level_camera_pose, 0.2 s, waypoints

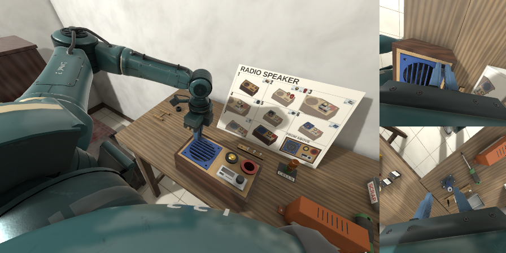R 531 256 -102, 0 100 1, -52 -1 85, 49. L 30 404 360, 0 100 0, 54 0 84, 9. Base. Head 37 45. Camera 1319, 0 71 71, 100 0 0
R633564224500600501448499585049 L507601340500600500554500584009 B500500500 E500500

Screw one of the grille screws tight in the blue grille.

L508601340500600500576500565000
